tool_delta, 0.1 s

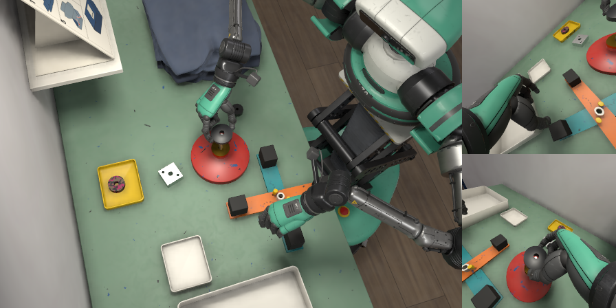R 29 1212 629, 25 91 -35, -82 0 -57, 35, tips 16 12 124, 15 79 126, 6 45 63, -10 43 56, -22 42 50. L 174 1216 389, 1 100 -1, 97 -1 25, 40, tips 15 -9 124, 15 -85 125, 6 -43 74, -10 -40 66, -22 -38 59. Camera 1369, 4 91 42, 100 -5 0

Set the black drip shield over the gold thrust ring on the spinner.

R496500505500500500484t501517498i502483498m500500500r500500500l501499501 L500500500500500500499t500500501i500500500m500500500r500500500l501500500
